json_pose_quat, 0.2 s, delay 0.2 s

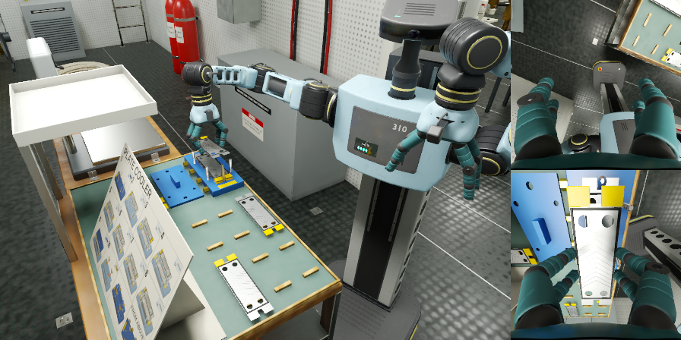R 305 -473 136, 6 14 -99, -94 34 -1, 51, tips 19 -33 131, 19 34 131, -19 34 131, -19 -33 131. L 371 174 341, 0 0 -100, 0 -100 0, 112, tips 19 66 131, 19 -66 131, -19 -66 131, -19 66 131. Base. Camera 969 269 710, -63 -53 -56, -63 77 -2
{"right": {"position": [0.305, -0.473, 0.136], "rotation": [0.066, -0.571, 0.817, 0.042], "gripper": 0.051, "thumb": [0.019, -0.033, 0.131], "index": [0.019, 0.034, 0.131], "middle": [-0.019, 0.034, 0.131], "ring": [-0.019, -0.033, 0.131]}, "left": {"position": [0.371, 0.174, 0.341], "rotation": [0.000, -1.000, 0.000, 0.001], "gripper": 0.112, "thumb": [0.019, 0.066, 0.131], "index": [0.019, -0.066, 0.131], "middle": [-0.019, -0.066, 0.131], "ring": [-0.019, 0.066, 0.131]}, "base": [0.000, 0.000, 0.000]}

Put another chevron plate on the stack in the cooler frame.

{"right": {"position": [0.293, -0.482, 0.131], "rotation": [0.065, -0.571, 0.817, 0.045], "gripper": 0.036, "thumb": [0.019, -0.023, 0.129], "index": [0.019, 0.017, 0.128], "middle": [-0.019, 0.017, 0.128], "ring": [-0.019, -0.017, 0.128]}, "left": {"position": [0.372, 0.175, 0.341]}}
